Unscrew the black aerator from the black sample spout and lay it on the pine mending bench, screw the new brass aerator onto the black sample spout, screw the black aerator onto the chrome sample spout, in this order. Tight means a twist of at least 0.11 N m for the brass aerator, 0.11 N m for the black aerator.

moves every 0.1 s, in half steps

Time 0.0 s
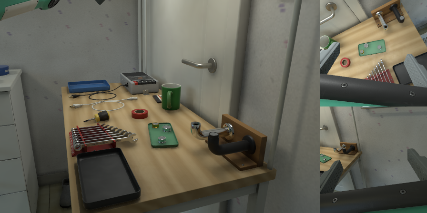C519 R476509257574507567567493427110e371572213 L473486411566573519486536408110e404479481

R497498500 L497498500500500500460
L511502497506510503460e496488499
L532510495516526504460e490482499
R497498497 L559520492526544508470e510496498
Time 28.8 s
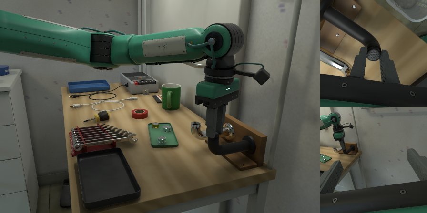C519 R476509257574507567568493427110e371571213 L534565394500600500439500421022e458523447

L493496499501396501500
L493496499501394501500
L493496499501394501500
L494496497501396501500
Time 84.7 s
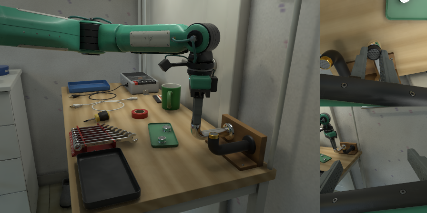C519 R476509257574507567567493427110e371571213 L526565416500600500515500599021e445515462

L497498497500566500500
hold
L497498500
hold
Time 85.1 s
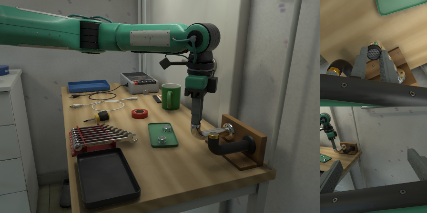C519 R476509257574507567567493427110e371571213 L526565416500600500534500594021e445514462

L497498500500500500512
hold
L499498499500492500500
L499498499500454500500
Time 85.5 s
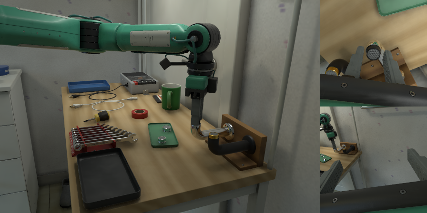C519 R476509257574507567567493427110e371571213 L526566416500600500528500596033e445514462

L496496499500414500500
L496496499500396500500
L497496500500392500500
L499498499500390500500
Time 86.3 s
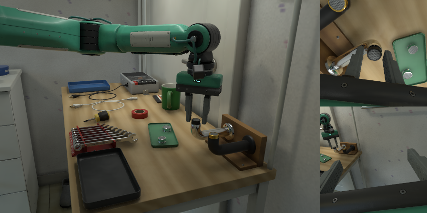C519 R476509257574507567567493427110e371571213 L526566416500600500407500536033e445515462

L497496497500390500500
L497498500500392500500
L497498500501392501500
L497498500501390501500
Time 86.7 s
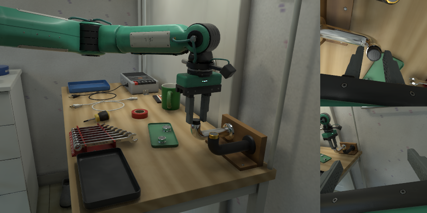C519 R476509257574507567567493427110e371571213 L526565416499600500415499447033e445516462

L499496499501390499500
L499498499501392499500
L496498499500392500500
L496496499501390501500
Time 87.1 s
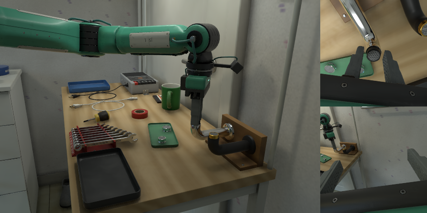C519 R476509257574507567567493427110e371571213 L526566416500600500480500402033e445517462

L497496500501390501500e507498496
L499498499503392500500
L499496499501392499500
L496498499500392500500
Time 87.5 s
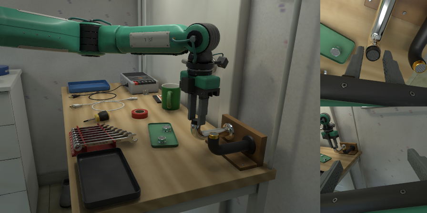C519 R476509257574507567567493427110e371571213 L526565416500600500558500418033e445516462

L497498500500390500500
L497496500501390501500
L497496500501392501500
L496498499501392501500
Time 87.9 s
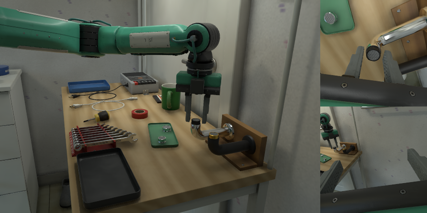C519 R476509257574507567567493427110e371571213 L526565416500600500599500486033e445517462

L496498499501390501500
L499498499501390499500
L499498499501398499500
L496498499500428500500
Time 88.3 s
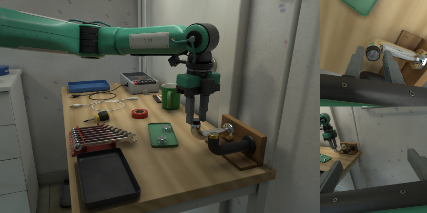C519 R476509257574507567567493427110e371571213 L526566416500600500585500553033e445518462

L496496499500462500467
L499496499500482500500
L499496499500492500500
hold
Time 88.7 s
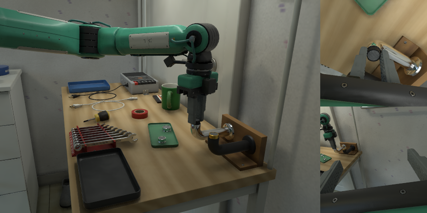C519 R476509257574507567567493427110e371571213 L525565416500600500572500569022e445518462

hold
hold
L499498499500500500500
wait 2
L499498499500546500500
L499498499499592501500
L499498499499610501500
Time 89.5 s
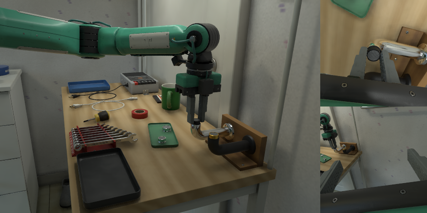C519 R476509257574507567567493427110e371571213 L526566416500600500595500533022e445518461

L499498499499612499500
L499498499499612499500
L499498499500612500500
L499498499499612499500
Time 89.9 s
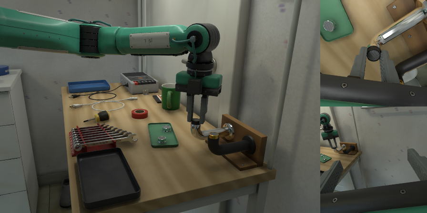C519 R476509257574507567567493427110e371571213 L526566416500600501587500451022e445517461

L497498497497612500500
L496498499499612499500
L496498499499610499500
L496498499499610499500
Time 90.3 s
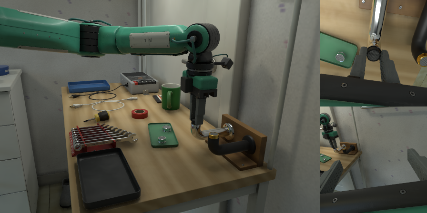C519 R476509257574507567567493427110e371571213 L526566416500600500523500403022e445517462

L496498499499612499500
L497498500497612500500
L497498500499612501500
L497498500500610500500
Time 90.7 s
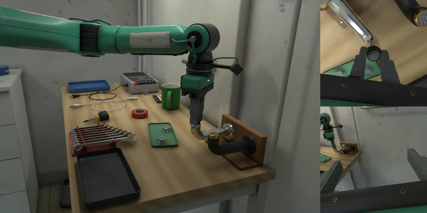C519 R476509257574507567567493427110e371571213 L526566416500600500443500418022e445516462

L497498500499610499500
L497498500497610500500
L497498500500612500500
L497498500500612500500
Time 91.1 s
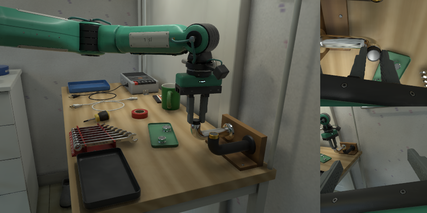C519 R476509257574507567567493427110e371571213 L526566415500600500403500476022e445516462

L497498500500610500500
L497498500500610500500
L497498500500612500500e506494497
L497498500500612500500
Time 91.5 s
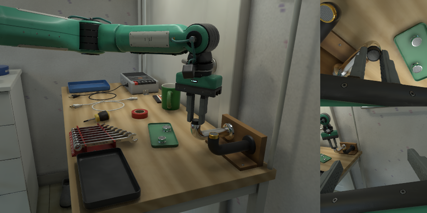C519 R476509257574507567567493427110e371571213 L525566416500600500423500564022e445515462

L499498501499610499500
L499498501497610500500
L499498501500612500500
L499498499499612499500
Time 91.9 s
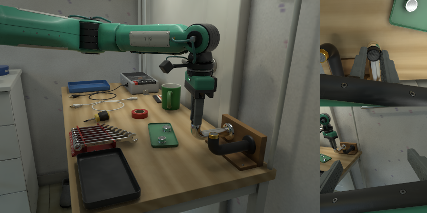C519 R476509257574507567567493427110e371571213 L525566416500600500496500600022e445514462

L499498499499602499500
L499498499499564499500
L499498499499524499500
hold
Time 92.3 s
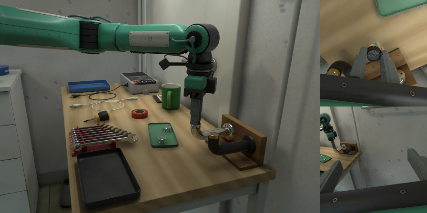C519 R476509257574507567567493427110e371571213 L525566416500600500534500594022e445514462

L499498499500500500500
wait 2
L499498499500500500510
L499498499500492500500
L499498499500454500500
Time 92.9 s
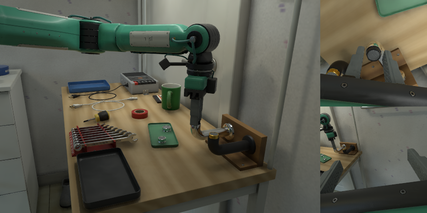C519 R476509257574507567567493427110e371571213 L525566416500600500534500594032e445514462

L497496500500414500500
L497496500501396499500
L497496500501392499500
L496498499500390500500
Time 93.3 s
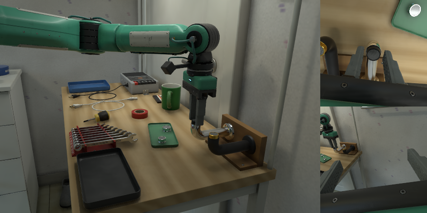C519 R476509257574507567567493427110e371571213 L526566416500600500462500593032e445515462

L496498499500390500500
L499498499500392500500
L499496499500392500500
L497496500501390501500
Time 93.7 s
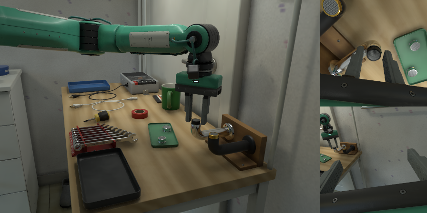C519 R476509257574507567567493427110e371571213 L526566416500600500407500536032e445515462

L497496500501390501500
L499498499500390500500
L499498499501392499500e501500499
L496498499503392500500
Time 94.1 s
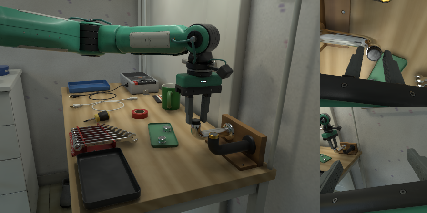C519 R476509257574507567567493427110e371571213 L526566416500600500410500456032e445516462

L496496499501390501500
L497496500500390500500
L497496500501392499500
L497498500501392499500
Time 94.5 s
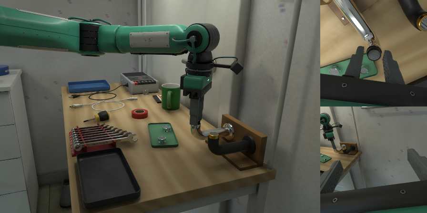C519 R476509257574507567567493427110e371571213 L526566416500600500470500404032e445516462

L499498499500390500500
L499496499501390501500
L497496497501392501500
L497498497500392500500
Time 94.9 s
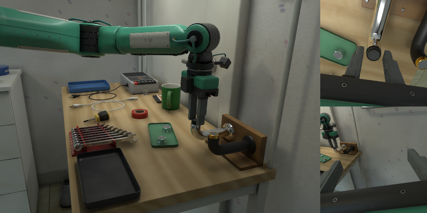C519 R476509257574507567567493427110e371571213 L526565416500600500550500413032e445517461

L497498500500390500500
L497496500501390501500
L499496499501392501500
L497498497501392501500e501500499
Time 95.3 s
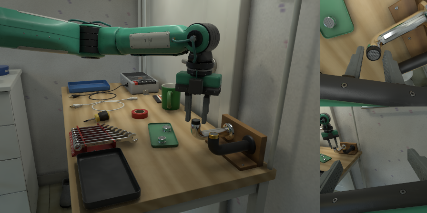C519 R476509257574507567567493427110e371571213 L526565416500600500597500477032e445518461

L496498499501392501500
L497496500501390499500
L497498500501396499500
L497496500500428500500
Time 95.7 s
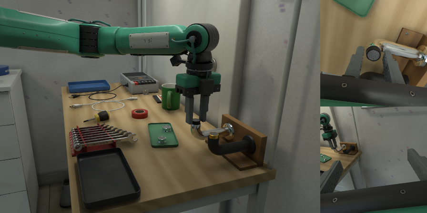C519 R476509257574507567567493427110e371571213 L526566416500600500584500554032e445517462

L499496499500462500467
L499498499500482500500
L499498499500492500500
hold
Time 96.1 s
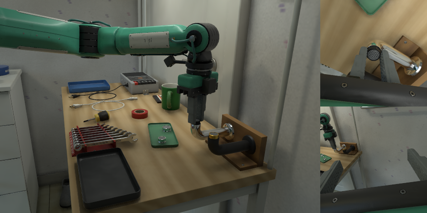C519 R475509257574507567567493427110e371571213 L526565416500600500573500569023e445518462

hold
L497498500500546500500
L497498500500592500500
L499498499500610500500
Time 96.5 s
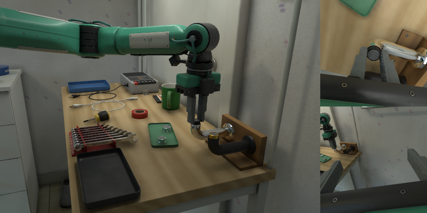C519 R476509257574507567567493427110e371571213 L526565416500600500586500551022e445517462

L499498499499610499500
L499498499499610499500
L499498499500612500500
L499498499500612500500
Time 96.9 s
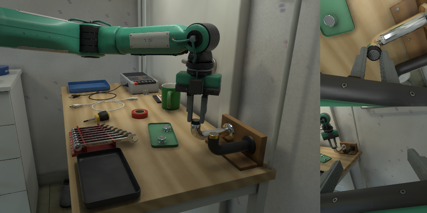C519 R476509257574507567567493427110e371571213 L526565416500600500592500461022e445517461

L499498499499612499500
L497498500499612499500
L497498500499610499500
L497498500499610499500
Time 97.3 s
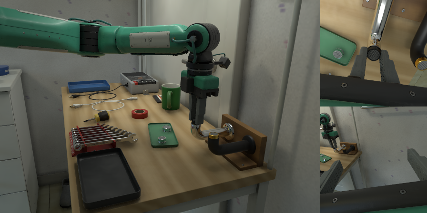C519 R476509257574507567567493427110e371571213 L526565416500600500533500406022e445517462

L499498499499612499500
L497498500499612499500
L497498500497610500500
L497498500499610501500
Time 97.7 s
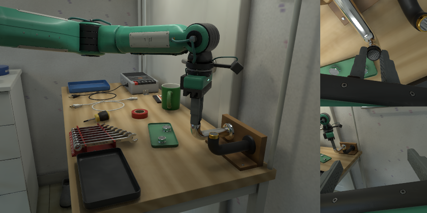C519 R476509257574507567567493427110e371571213 L526566416500600500462500408022e445516462

L497498500500612500500
L497498500499612499500
L497498500497610500500
L497498500500610500500
